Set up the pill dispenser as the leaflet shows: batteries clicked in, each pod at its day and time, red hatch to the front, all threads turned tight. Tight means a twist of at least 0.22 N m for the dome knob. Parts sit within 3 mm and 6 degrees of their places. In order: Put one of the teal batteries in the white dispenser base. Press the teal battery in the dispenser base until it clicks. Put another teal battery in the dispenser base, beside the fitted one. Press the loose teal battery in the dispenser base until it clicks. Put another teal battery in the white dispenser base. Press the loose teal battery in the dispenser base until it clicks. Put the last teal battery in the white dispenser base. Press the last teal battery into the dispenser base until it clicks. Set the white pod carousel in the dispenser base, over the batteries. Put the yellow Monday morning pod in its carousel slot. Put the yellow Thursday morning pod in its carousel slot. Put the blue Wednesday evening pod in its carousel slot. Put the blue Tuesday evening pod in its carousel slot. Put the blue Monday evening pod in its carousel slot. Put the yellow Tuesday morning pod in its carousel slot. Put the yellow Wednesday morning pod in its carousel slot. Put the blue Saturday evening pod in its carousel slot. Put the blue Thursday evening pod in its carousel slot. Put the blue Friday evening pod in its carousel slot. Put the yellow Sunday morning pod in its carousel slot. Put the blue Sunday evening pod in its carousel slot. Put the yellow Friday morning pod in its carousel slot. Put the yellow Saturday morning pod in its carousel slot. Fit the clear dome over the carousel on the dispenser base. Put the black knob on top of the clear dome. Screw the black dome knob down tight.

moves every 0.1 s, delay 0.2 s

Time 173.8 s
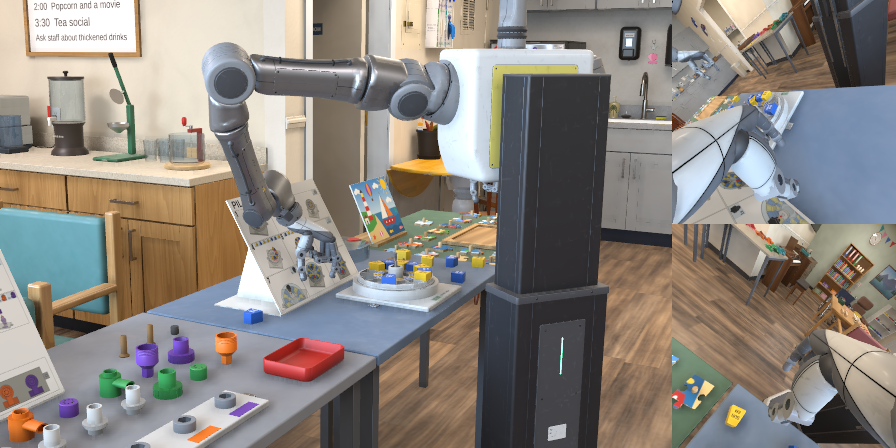C511 R609602837500600500592500460035t513515634i516586635m507547580r489543571e658517841 L482629724501600499413501451036t513485634i516413636m507453580r489456571e447507667

L446500470500476502500
L455500476500480502500
L469506484501486502500
L486515492500493501500
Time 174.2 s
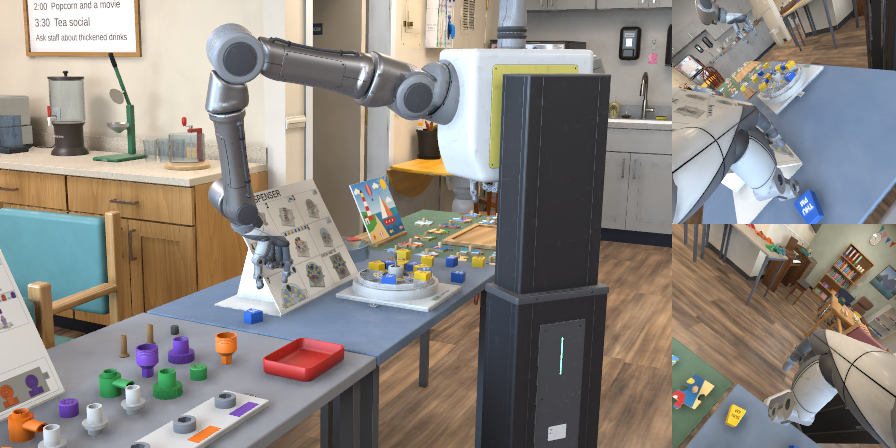C511 R608602837500600500592500460035t513515634i516586635m507547580r489543571e658517841 L460629713502600499433500426036t513485634i516413636m507453580r489456571e450500663

L497520498
L501521500
L502515500
hold
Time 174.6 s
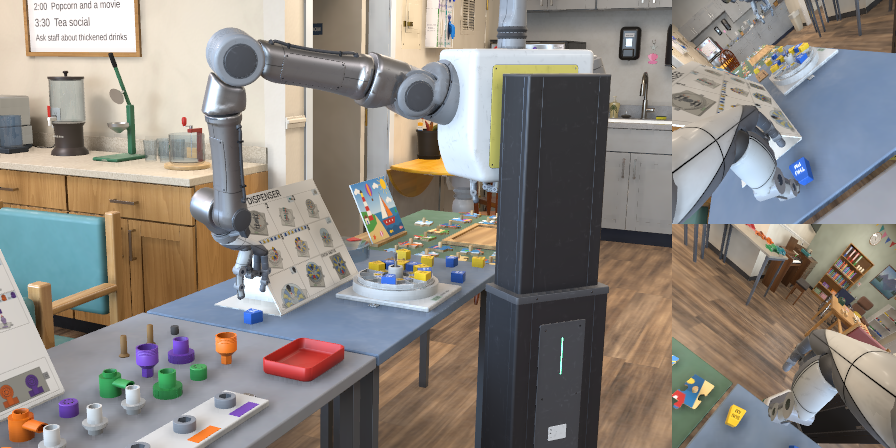C511 R608602837500600500592500460035t513515634i516586635m507547580r489543571e658517841 L451635708501600499444500417036t513485634i516413636m507453580r489456571e449506662

L502500500
hold
hold
hold
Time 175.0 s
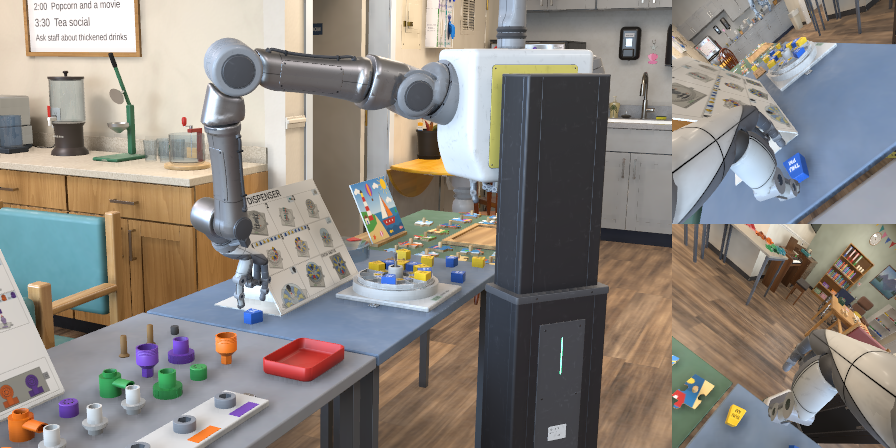C511 R608602837500600500592500460035t513515634i516586635m507547580r489543571e658517841 L451638708501600499443500417036t513485634i516413636m507453580r489456571e448507662

hold
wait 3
L501504500501499501500t501496500i500504500
L501510501t501492500i500507500e497510504
L502514500t502490500i500510500
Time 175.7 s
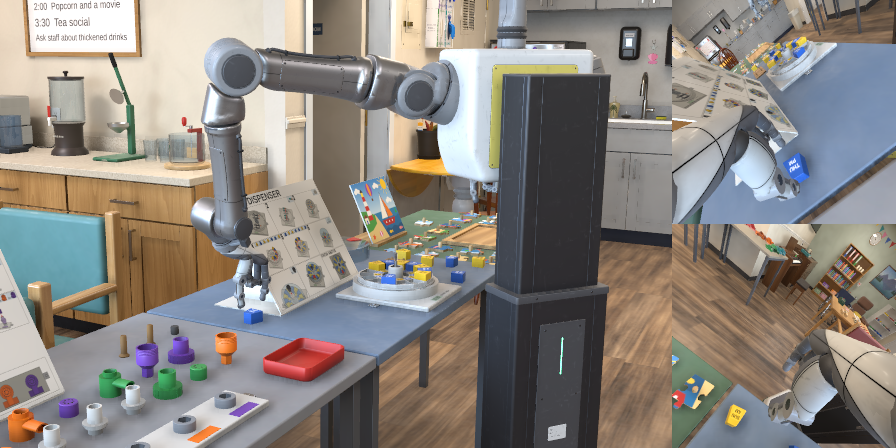C511 R608602837500600500592500460035t513515634i516586635m507547580r489543571e658517841 L451638709501600499443500418036t513485634i516413636m507453580r489456571e448507663

L501514500t501490500i500511500
L501511499t501491500i500506500
L502505500t500497500i500506500
Lt500500499i501504499
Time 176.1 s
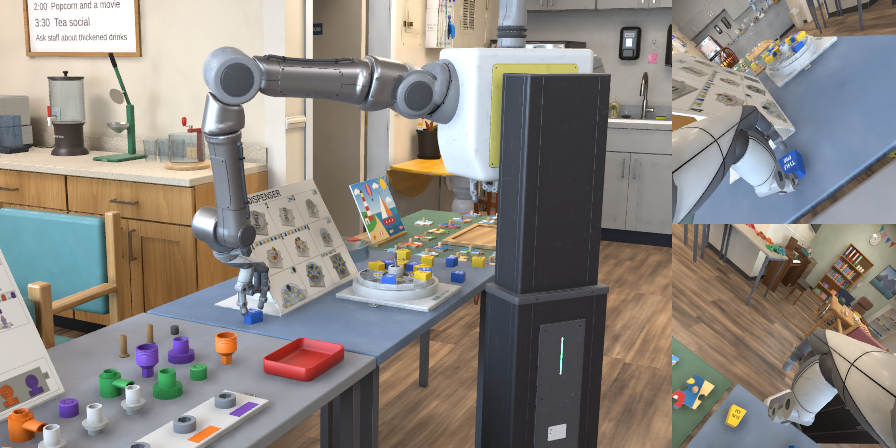C511 R608602837500600500592500460035t513515634i516586635m507547580r489543571e658517841 L451644709500600500444500417021t514476634i516423636m507453580r489456571e447512664

L501500499t500496498i501509498m500500499r500500499
Lt501490497i502512497m500500496r500500497
Lt501487497i501511497
Lt501487497i501511497m500500496r500500497
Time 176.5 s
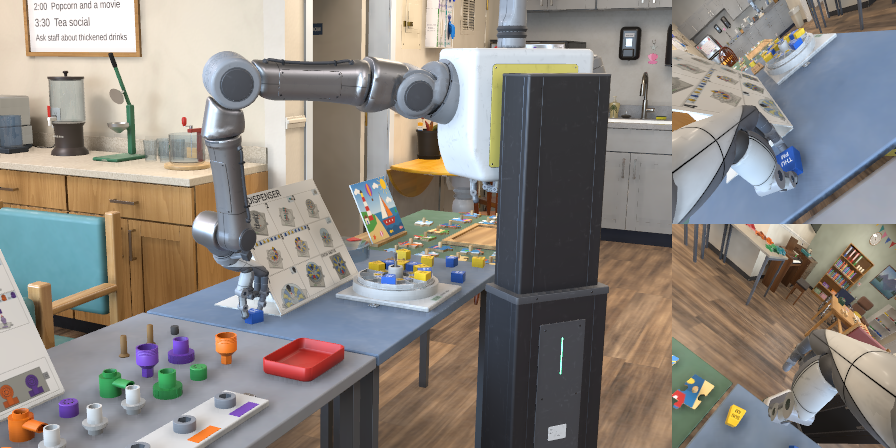C511 R609602837500600500592500460035t513515634i516586635m507547580r489543571e658517841 L451646709500600500444500417019t514475634i517427635m507453580r489456571e447514664

L502497500t501488497m500500497r500500497
L502490500t501488497m500500497r500500497
L501481499t501488498m500500497r500499497
L502470499t501488498i502512497m500500497r500499497
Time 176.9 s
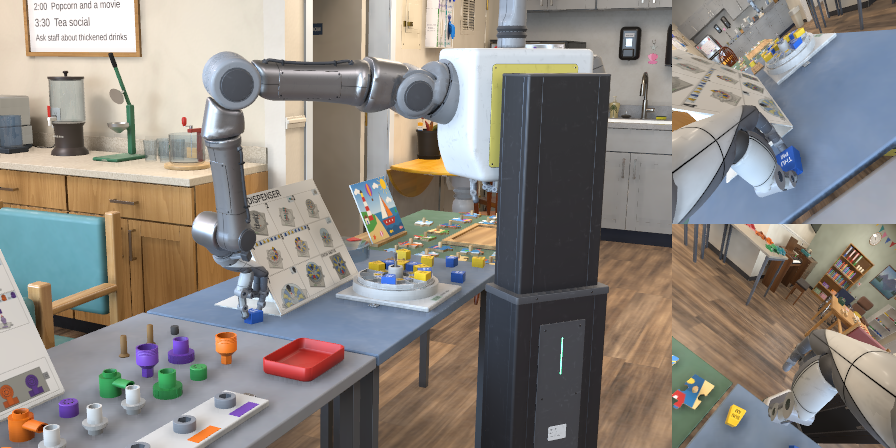C511 R608602837500600500592500460035t513515634i516586635m507547580r489543571e658517841 L451645709500600500444500417017t515473634i516428635m507453574r489456566e447512664

L506461500500503500500t501488498m500500497r500499497
L520459502501513500500t501488497m500500497r500499497
L536464503501524500500t501488497m500499497
L552475505500536499500t501488497r500499498
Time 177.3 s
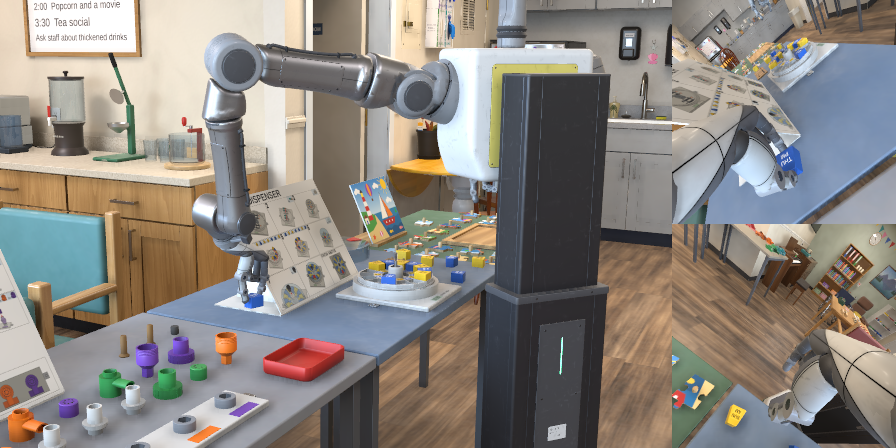C511 R608602837500600500592499460035t513515634i516586635m507547580r489543571e658517841 L452632709499600500441500419017t515474634i517428635m507453571r489455563e450499662

L561487506500545499500t501488497r500499499
L562495507499549499500t501488498
L559499509499549498500t501488498
L555501511499550499500
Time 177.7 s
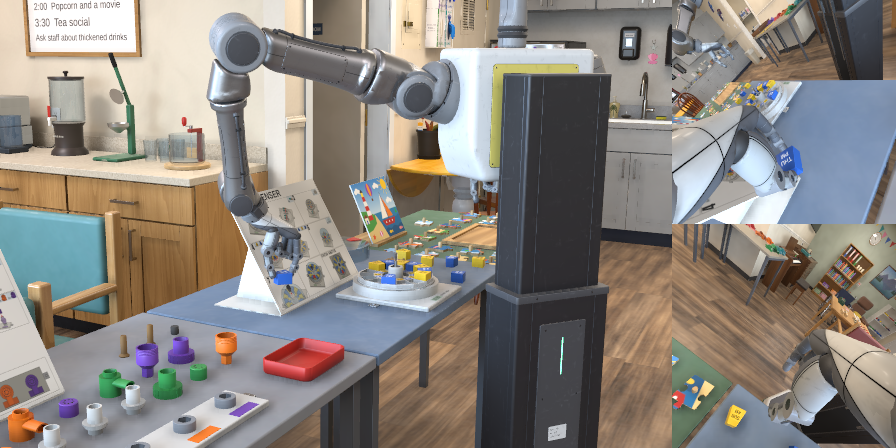C511 R609602837500600500592500460035t513515634i516586635m507547580r489543571e658517841 L472623712499600502411500454018t515473634i517428635m507452568r489454560e450497663

L551501513499550499500
L547500516498550500500e483551554
L543499518498550500500e487552567
L539499521499550500500
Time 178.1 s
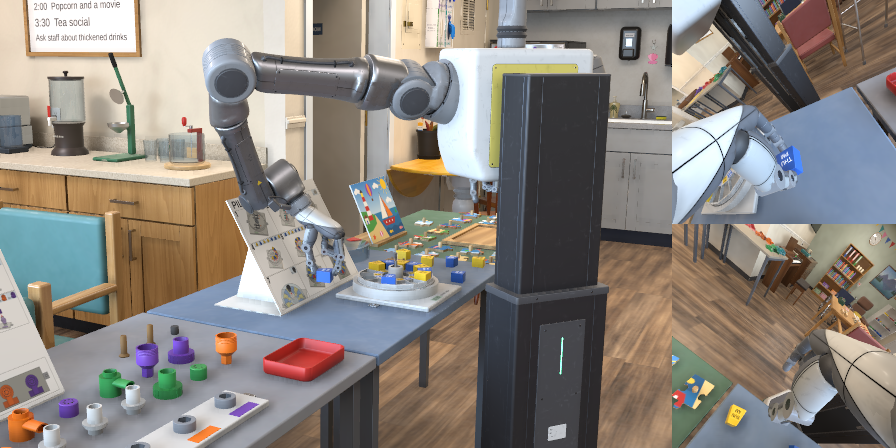C511 R608602837500600500592499460035t513515634i516586635m507547580r489543571e658517841 L495623716500600502403500525018t515473634i517428635m507452568r489454560e444512673

L537500522499549500500
L534500523499550501500
L531499525499550501500
L528499527499550501500e532532594
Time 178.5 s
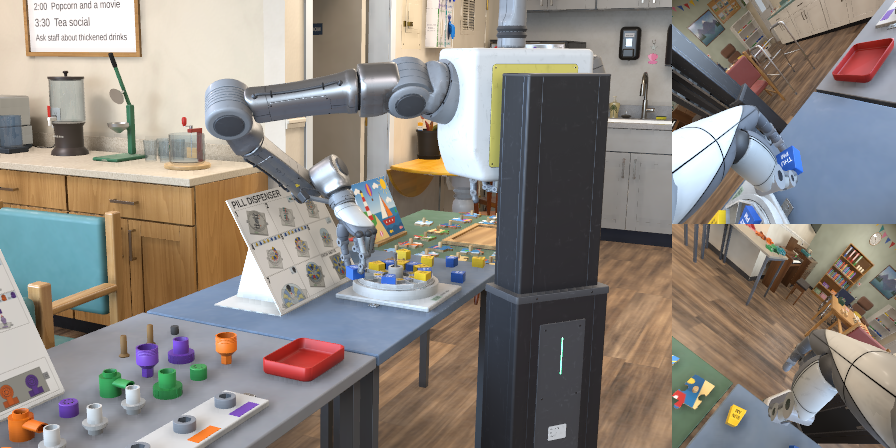C511 R608602837500600500592499460035t513515634i516586635m507547580r489543571e658516841 L511623724502600501444500583018t515473634i517428635m507452568r489454560e442533702

L524499528500550501500
L519499529500550501500
L516500531500550501500
L512500533500550501500e547487571
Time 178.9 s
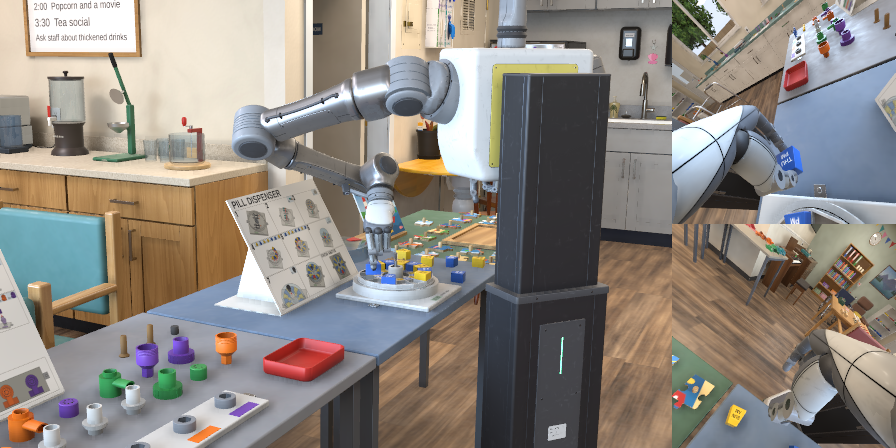C511 R609602837500600500592500460035t513515634i516586635m507547580r489543571e658516841 L523623737502600500523499597018t515473634i517428635m507452568r489454560e458548746

L509499534500550501500e550468571
L504499535500549501500e546461559
L500499537500549501500e537465542
L495499538500549501500e527468528
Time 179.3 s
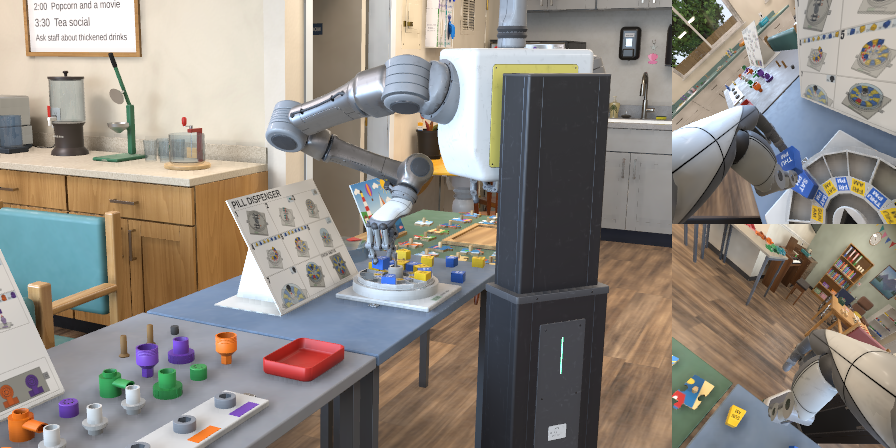C511 R609602837500600500592500460035t513515634i516586635m507547580r489543571e658516841 L527623749501600499577500564018t515473634i517428635m507452568r489454560e473542768

L491499539501548500500e516464518
L488499539501547500500e509462511
L487499537501543500500e498466502
L490503526501531500500e494479498
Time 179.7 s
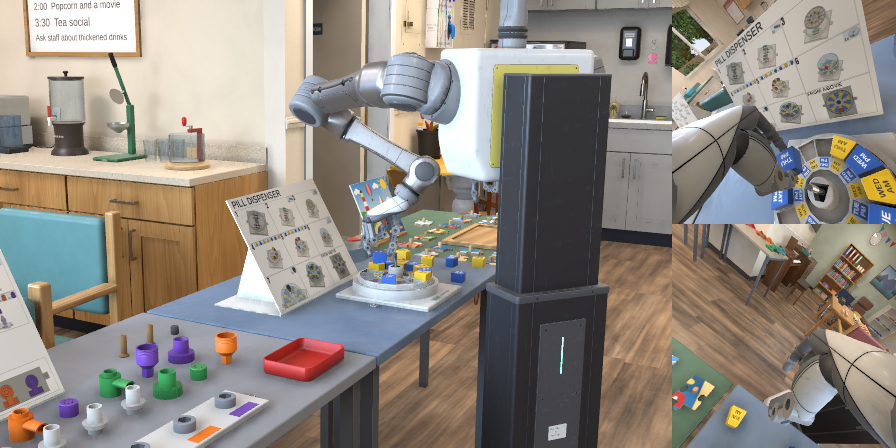C511 R609602837500600500592500460035t513515634i516586635m507547580r489543571e658516841 L526623765500600499600500498018t515473634i517428635m507452568r489454560e485528781

L494508514501518500500e495493498
L497511505
L499510501500502500500
L501506499
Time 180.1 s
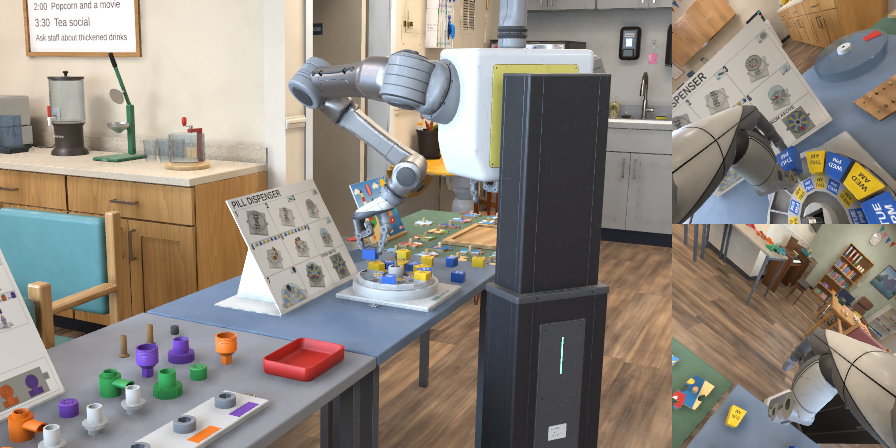C511 R609602837500600500592500460035t513515634i516586635m507547580r489543571e658516841 L521625777500600499588500453018t515473634i517428635m507452568r489454560e485519782

hold
hold
hold
hold
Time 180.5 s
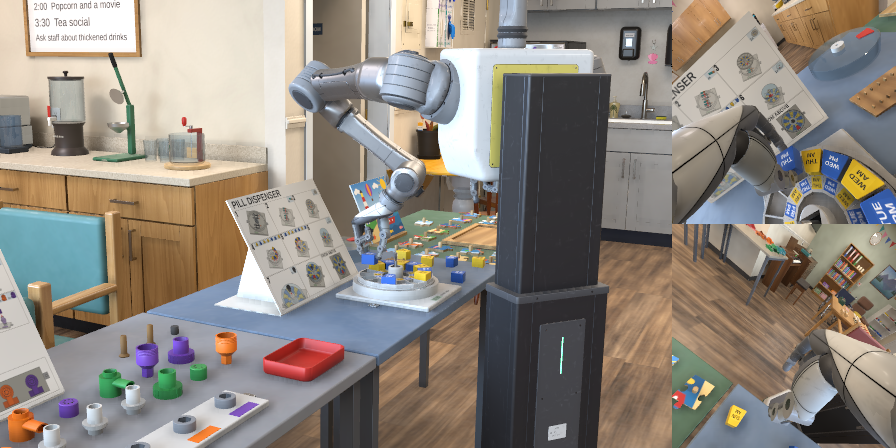C511 R609602837500600500592500460035t513515634i516586635m507547580r489543571e658516841 L521628778500600499587500451018t515473634i517428635m507452568r489454560e485521782

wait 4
L499500498
hold
hold
hold
L499501498501498500500
L499503497502497500500
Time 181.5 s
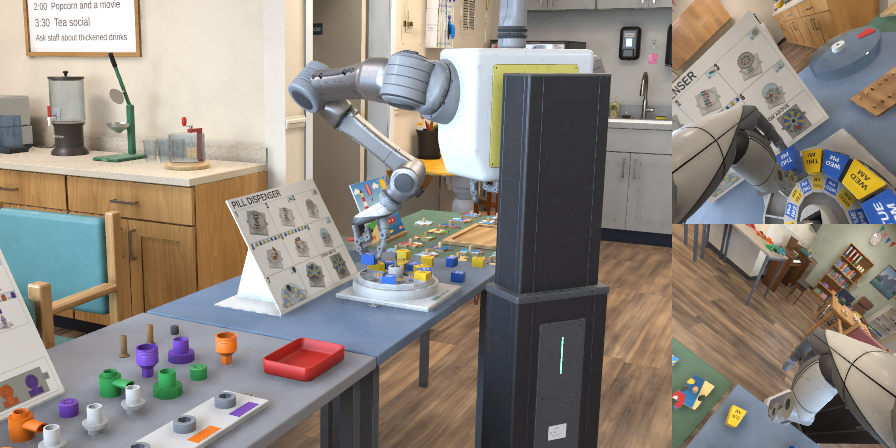C511 R609602837500600500592500460035t513515634i516586635m507547580r489543571e658516841 L521628778500600499587500451018t515473634i517428635m507452568r489454560e485521782

L499507497
L500511498500499500500
L500512498500499500500
L500510499
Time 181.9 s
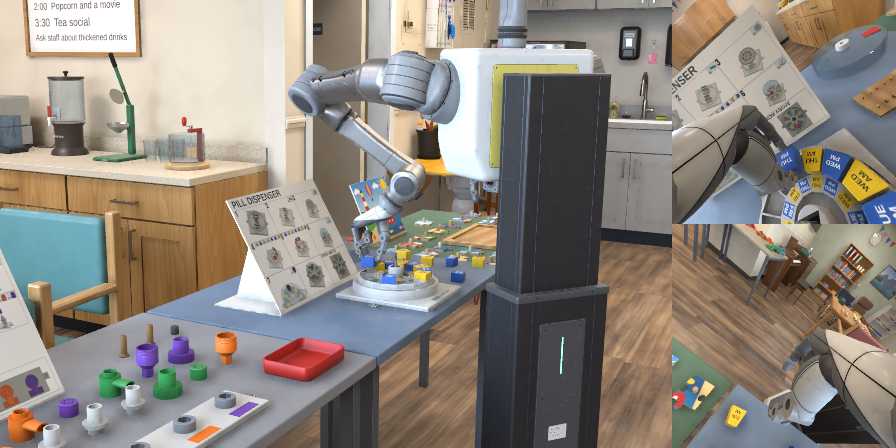C511 R609602837500600500592500460035t513515634i516586635m507547580r489543571e658516841 L521630777500600501588500453018t515473634i517428635m507452568r489454560e485523781

L500508499
L500506499
hold
hold
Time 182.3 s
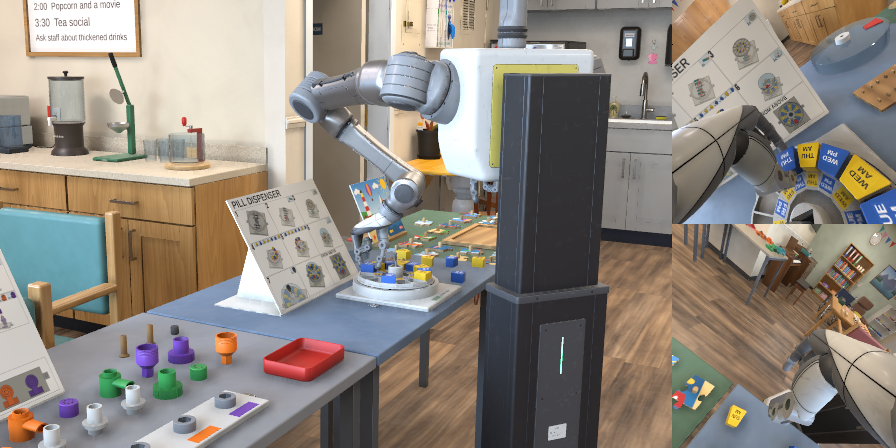C511 R609602837500600500592500460035t513515634i516586635m507547580r489543571e658516841 L521635777500600500589500454018t515474634i517428635m507452568r489454560e485528781

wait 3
Lt501494499i500506499
Lt500499500i500501500
Lt500501500i500499500
L500499499
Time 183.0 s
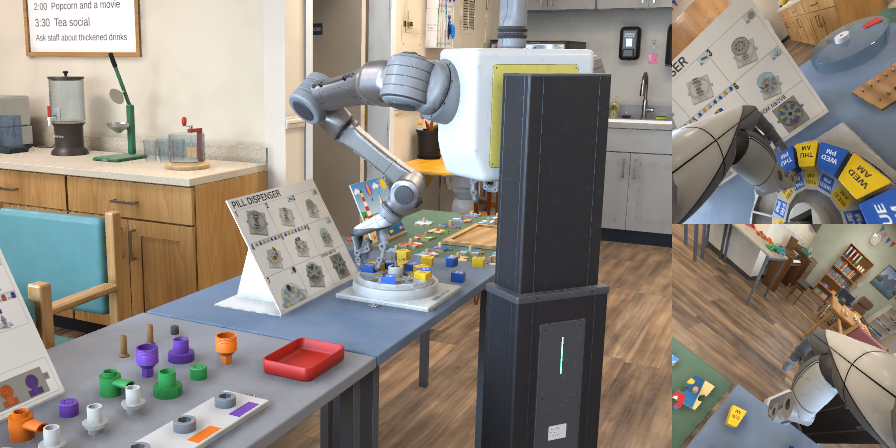C511 R609602837500600500592500460035t513515634i516586635m507547580r489543571e658516841 L521635777500600500589500454018t515474634i516427635m507452568r489454560e485528781

Lt500501500i500499500
L500498499t500501500
L500493499t499505500i500495500m500500501
L500488499t499507500i500491500m500501506r500502505
L501486499499499500500t498509500i500489500m500502508r500503507
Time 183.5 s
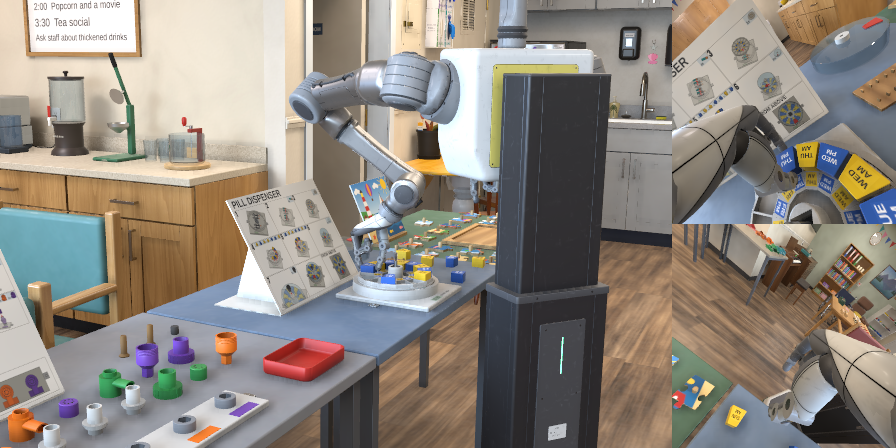C511 R609602837500600500592500460035t513515634i516586635m507547580r489543571e658516841 L521635777500600500589500454021t514476634i516425636m507452568r489454560e485528781

L502487499499496500500t499506500m499501508r500502508
L509492502500486500500m499500506r500501506
L517497505500475500500r500500504
L525500508500463500500m500500502
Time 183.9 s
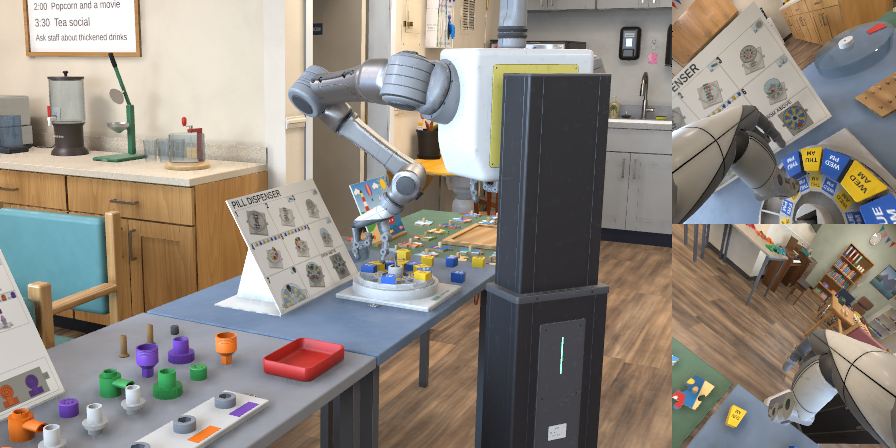C511 R609602837500600500592500460035t513515634i516586635m507547580r489543571e658516841 L522629777500600500593500462035t513485634i516414636m507453578r489456569e485524781

L531500510500455500500m500500501
L533500511500451500500
L533500511501450499500
L533500510501450499500
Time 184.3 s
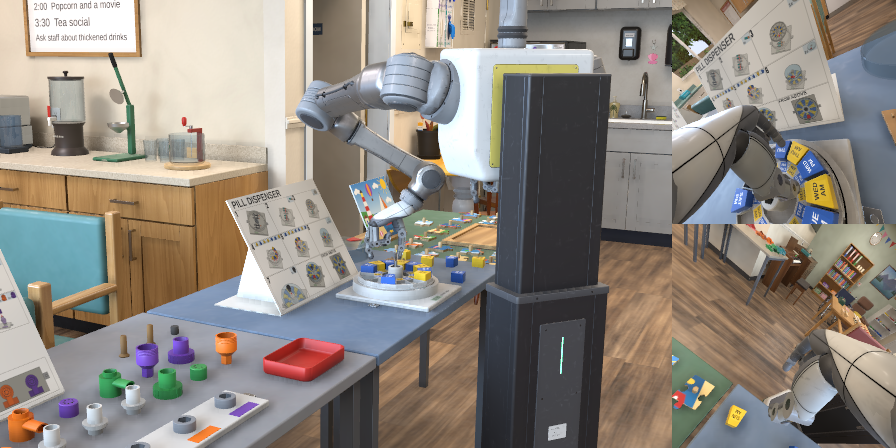C511 R609602837500600500592500460035t513515634i516586635m507547580r489543571e658516841 L535629782499600500597501524036t513485634i516414636m506453580r489456571e490536782

L532500510500450499500
L532501511500451499500
L532501511501451499500
L533500510501450500500
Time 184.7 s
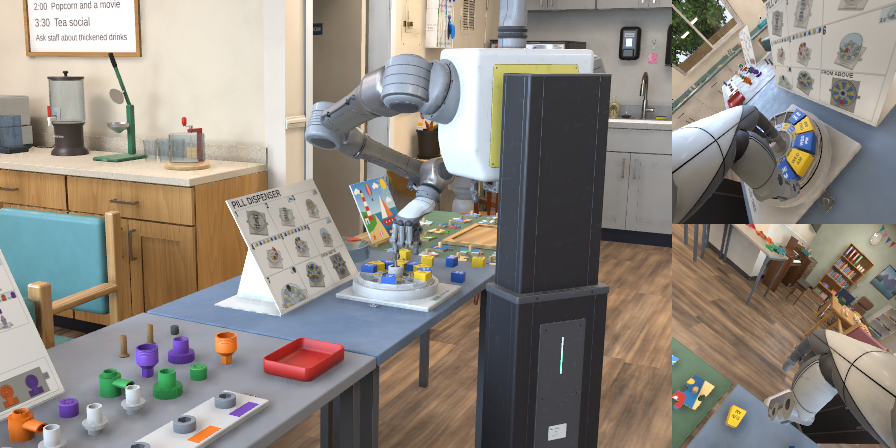C511 R609602837500600500592500460035t513515634i516586635m507547580r489543571e658516841 L547629786499600499563501578036t513485634i516414636m506453580r489456571e494546781

L532500510501450500500
L532500511501450499500
L532500511501450499500
L532501510501450499500
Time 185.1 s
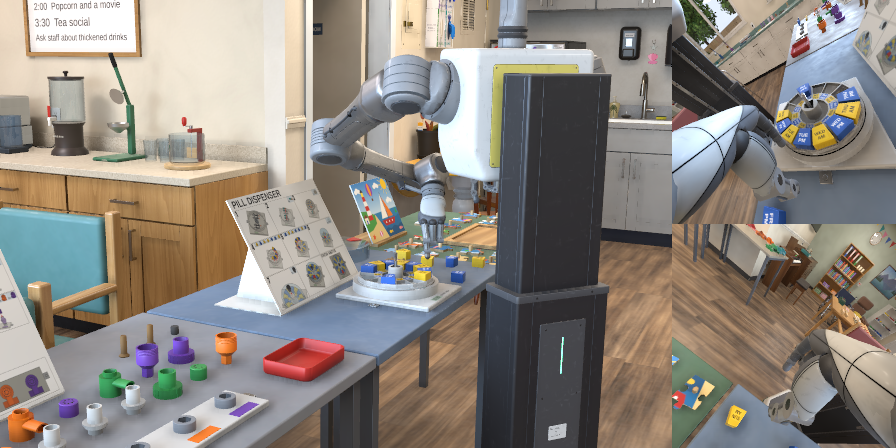C511 R609602837500600500592500460035t513515634i516586635m507547580r489543571e658516841 L563629792499600499486501599036t513485634i516414636m506453580r489456571e495558777

L532503510502450499500
L531510510502452499500
L528517509501456499500
L520520506501469498500
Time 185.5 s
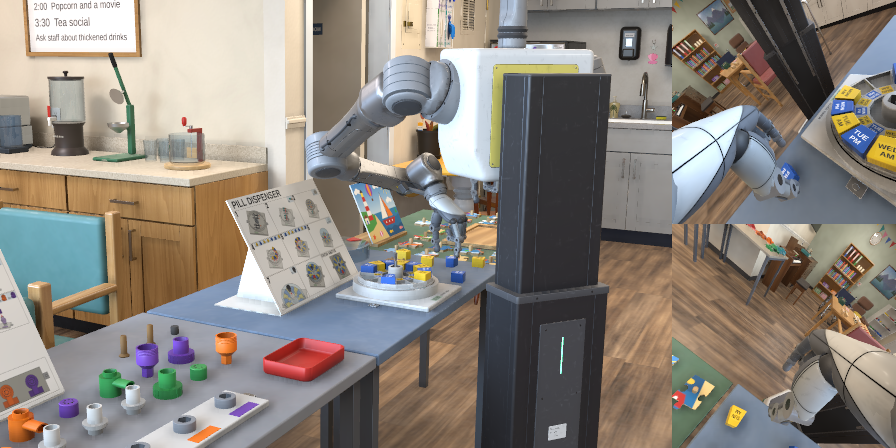C511 R609602837500600500592500460035t513515634i516586635m507547580r489543571e658516841 L575630796498600499429499571036t513485634i516414636m506453580r489456571e493563772

L511519502502482498500
L505512500502492499500
hold
hold
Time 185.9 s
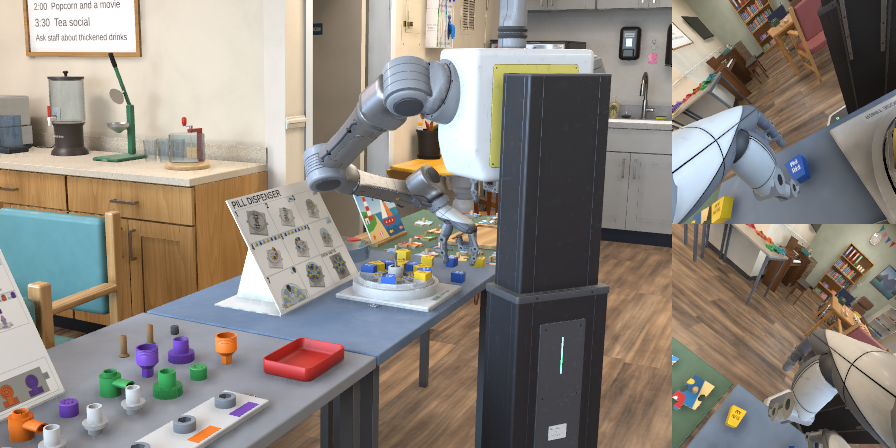C511 R609602837500600500592500460035t513515634i516586635m507547580r489543571e658516841 L583638799500600499407500537036t513485634i516414636m506453580r489456571e492571767

L499500498501500500500
hold
hold
hold
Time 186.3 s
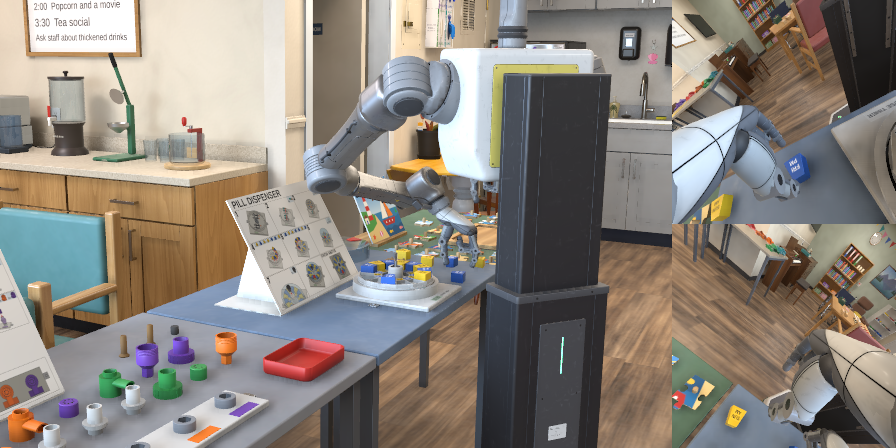C511 R609602837500600500592500460035t513515634i516586635m507547580r489543571e658516841 L583639799500600500407500537036t513485634i516414636m506453580r489456571e492571766

L500505499t500498500i500504500
L499511499t501494500i500507500
L499514499t501491500i500510500
L499514499t502490500i500511500
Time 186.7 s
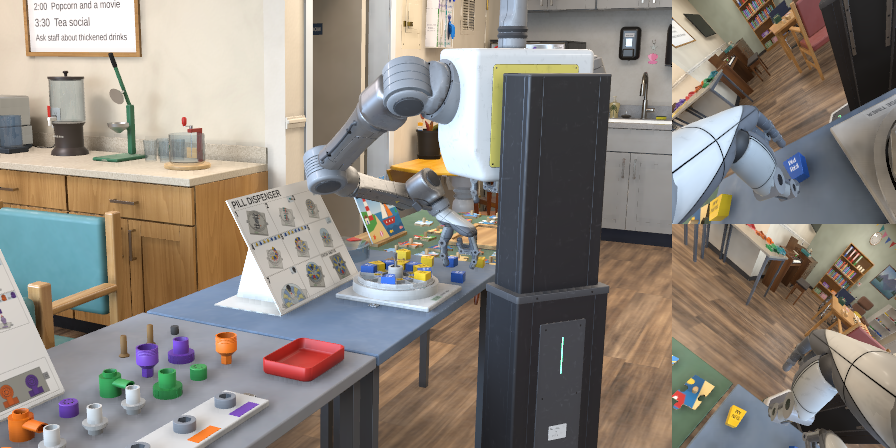C511 R609602837500600500592500460035t513515634i516586635m507547580r489543571e658516841 L583640799500600500407500537034t513485634i516416636m506453580r489456571e492572766

L500510498t502491500i500506500
L500506498t501492500i500506500
L500502499t500499499i500505499
Lt500496498i501510497m500500498r500500498
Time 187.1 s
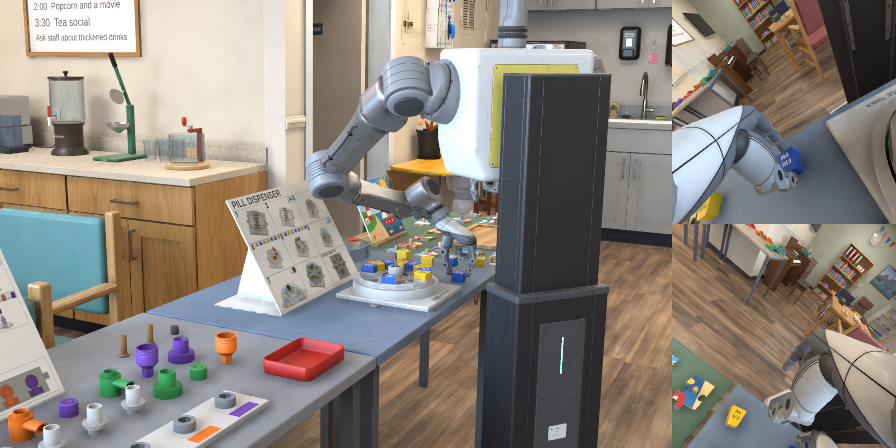C511 R609602837500600500592500460035t513515634i516586635m507547580r489543571e658516841 L583646799500600500407500537018t515474635i516425636m507453580r489456571e494575764

Lt500492497i502514496m500500496r500500497
Lt500489497i501511497r500500497
Lt501487498m500500497r500500497
L499498499t501488498m500500497r500500497
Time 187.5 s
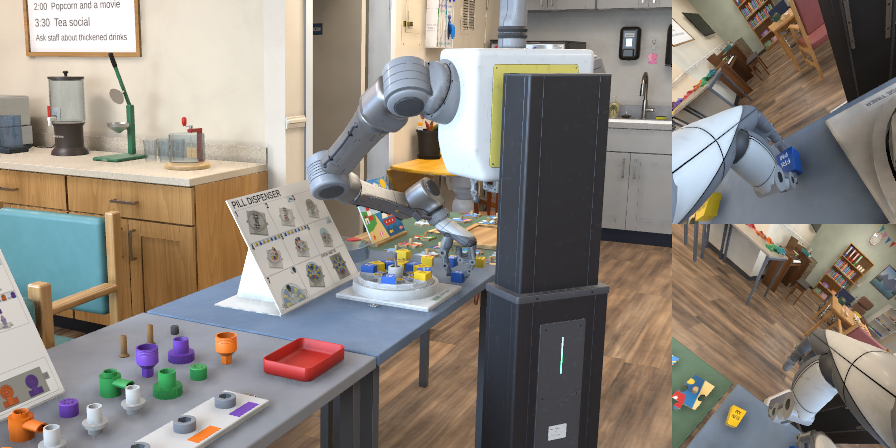C511 R609602837500600500592500460035t513515634i516586635m507547580r489543571e658516841 L583646799500600500407500537018t514475634i517429635m507453576r489456568e494575764

L499491498t500488498m500500497r500500497
L497483497500503500500t501489498m500500497r500499497
L489471492500512500500t501489498i502510498m500500497r500499497
L478462486500523500500t501488498m500500497r500499497
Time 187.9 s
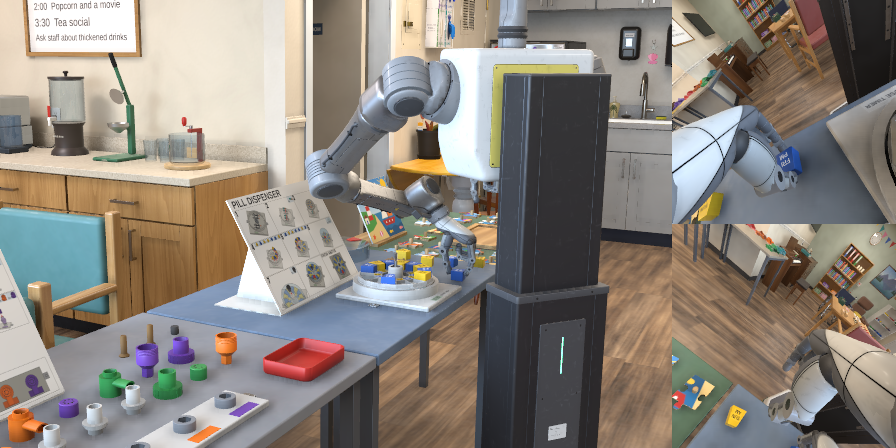C511 R609602837500600500592500460035t513515634i516586635m507547580r489543571e658516841 L583644798500600500407500537018t514475634i516428635m507453573r489456565e493574765

L467455480500535500500t500489498m500500497r500499497
L459453475500544500500t500489497i501511497m500499498
L456457473499548500500t500490498m500499498r500499499
L456464472498549501500t500489498m500499499r500499499
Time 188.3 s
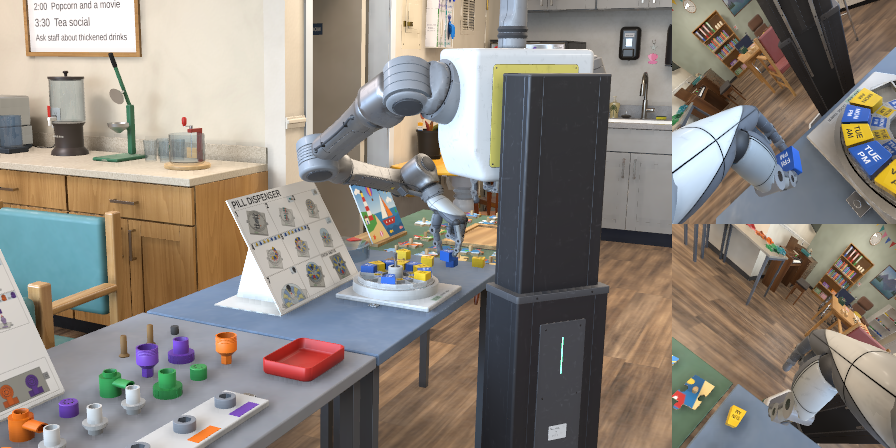C511 R609602837500600500592500460035t513515634i516586635m507547580r489543571e658516841 L572627792500600502429499570017t515474634i517428635m507453569r489455561e487565768

L456477472498549502500t500489498m500499499
L456488472499549502500t500489498
L456496472499549502500t500489498
L455498472499549502500t500489498e493466507
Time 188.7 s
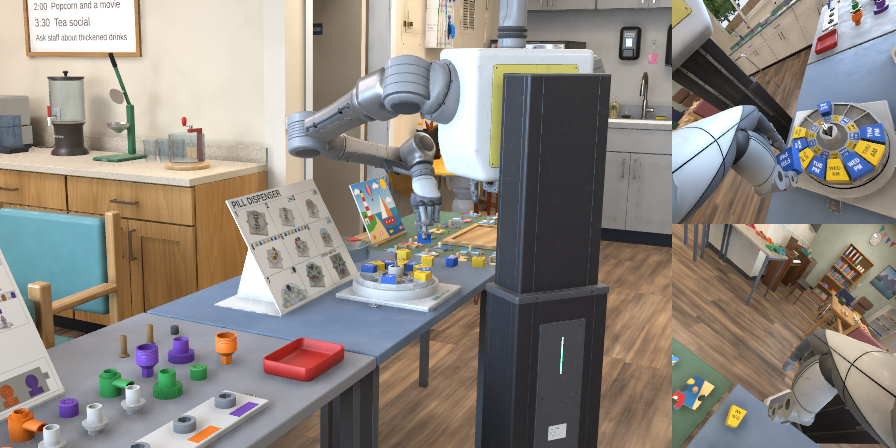C511 R609602837500600500592500460035t513515634i516586635m507547580r489543571e658516841 L553615781501600502492499600018t514474634i516428635m507452568r489454560e481550771

L455499472499548502500t500489498e493461507
L456500472499548502500t500489498e494457507
L458504473498547502500t500489498e493467503
L461509476498542502500t500489498e493481498
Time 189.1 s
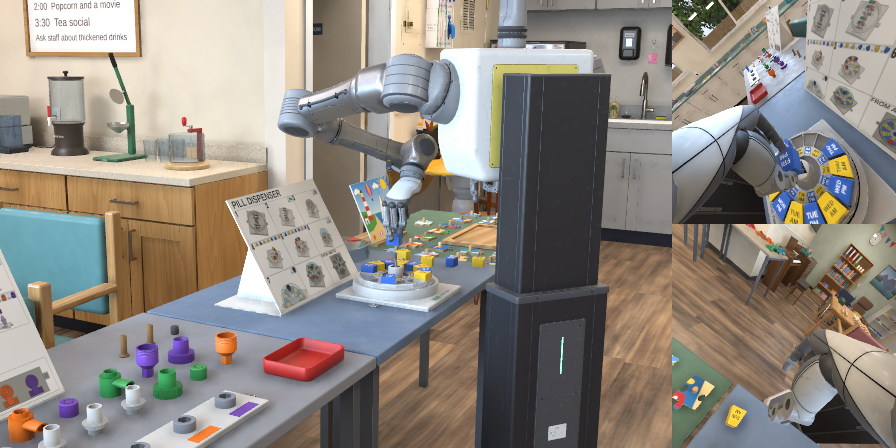C511 R609602837500600500592500460035t513515634i516586635m507547580r489543571e658516841 L534614770501600501559498581018t514474634i516428635m507451568r489454560e477537773

L473519483499529501500t500489498
L485528490500516501500t500489498
L494528495500507501500t500489497
L498521497t500489497
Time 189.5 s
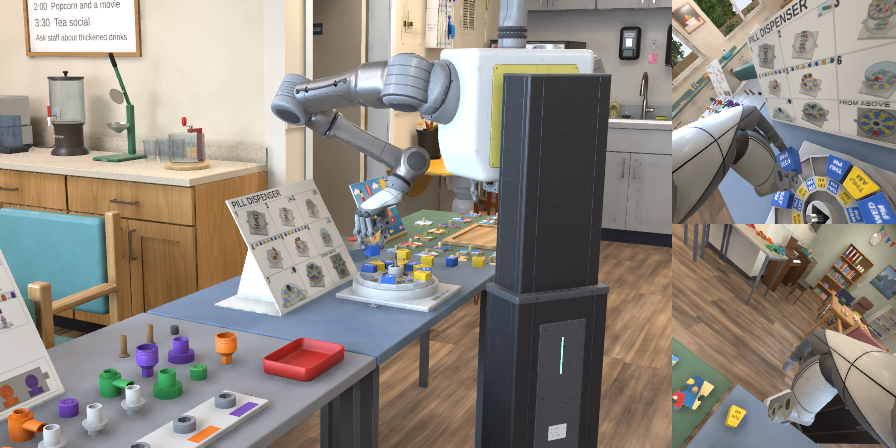C511 R609602837500600500592500460035t513515634i516586635m507547580r489543571e658517841 L520622762501600500592499540018t514474634i516428635m507451568r489454560e474531772

L500511499t500489498
Lt500489498
Lt500489498
Lt500488498
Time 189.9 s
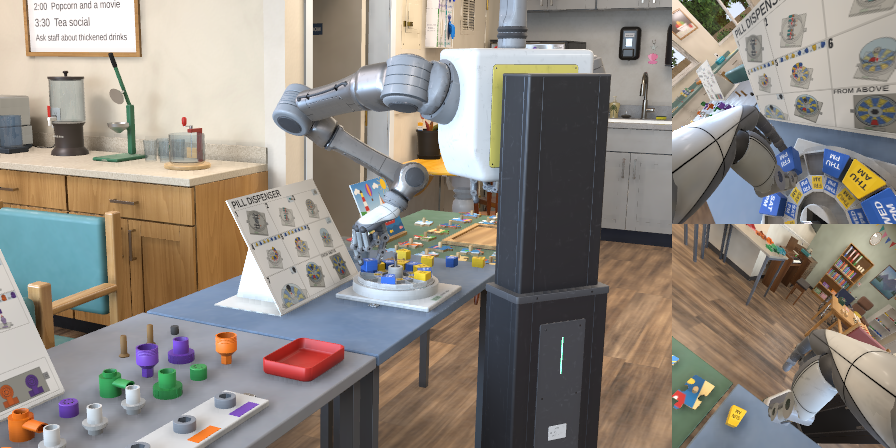C511 R609602837500600500592500460035t513515634i516586635m507547580r489543571e658516841 L520628761500600500593500538019t514474634i516428635m507451568r489454560e475535772

Lt500488498
Lt500489498
Lt500489497
Lt500489497
Lt500489497
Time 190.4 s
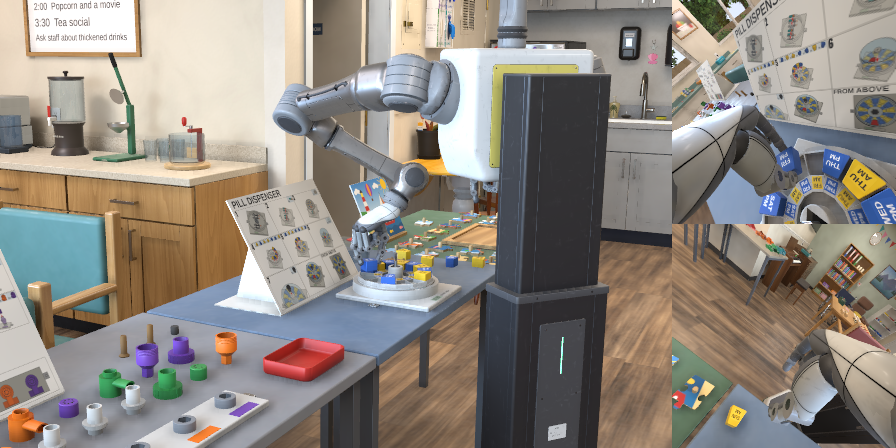C511 R609602837500600500592500460035t513515634i516586635m507547580r489543571e658517841 L520628761500600500593500538018t514474634i516428635m507451568r489454560e475535772

Lt500489498
Lt500489498
L500501498t500489498
L500503498t500488498
L500507498t500488498
